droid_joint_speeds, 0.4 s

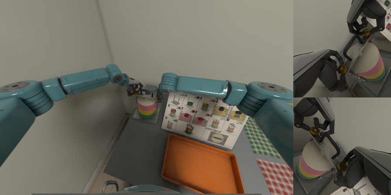R joints 83 25 -90 97 42 -77 79, 549 -75 194, 0 0 -100, 100 -2 0, 13, tips 17 27 107, 17 65 108, 6 45 64. L joints 84 27 -89 81 66 -50 26, 592 74 191, 0 0 -100, -83 56 0, 16, tips 10 -25 107, 25 -69 108, 6 -44 72. Torso joints 352. Base. Head 0 46. Camera 133 0 629, 69 0 -72, 0 -100 0

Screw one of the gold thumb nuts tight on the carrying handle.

[0.00, 0.00, 0.00, 0.00, 0.00, 0.00, 0.00, 0.90, 0.000, 0.000, 0.000, 0.000, 0.000, 0.000, 0.000, 0.000, 0.000, 0.00, 0.00, 0.00, 0.00, 0.00, 0.00, 0.00, 1.00, 0.007, -0.016, -0.003, -0.002, 0.020, -0.003, 0.000, 0.000, 0.000, 0.000, 0.000, 0.000, 0.000, 0.00, 0.00]
